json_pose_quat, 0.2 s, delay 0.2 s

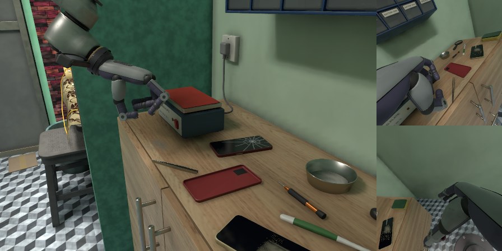R 484 -56 246, 44 46 -77, 36 -88 -31, 106, tips 16 -12 136, 28 115 137, 5 116 138, -18 116 134. L 480 421 107, 26 -14 -95, -96 -11 -25, 7, tips 17 -30 113, 25 -71 114, 5 -36 99, -11 -31 88. Camera 659 -131 337, -14 91 -39, 99 14 -2
{"right": {"position": [0.484, -0.056, 0.246], "rotation": [0.206, -0.932, -0.134, -0.266], "gripper": 0.106, "thumb": [0.016, -0.012, 0.136], "index": [0.028, 0.115, 0.137], "middle": [0.005, 0.116, 0.138], "ring": [-0.018, 0.116, 0.134]}, "left": {"position": [0.480, 0.421, 0.107], "rotation": [0.036, -0.732, 0.665, -0.146], "gripper": 0.007, "thumb": [0.017, -0.030, 0.113], "index": [0.025, -0.071, 0.114], "middle": [0.005, -0.036, 0.099], "ring": [-0.011, -0.031, 0.088]}}

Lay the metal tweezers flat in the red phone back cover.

{"left": {"position": [0.496, 0.419, 0.095], "rotation": [0.076, -0.618, 0.771, -0.132], "index": [0.025, -0.072, 0.114]}}
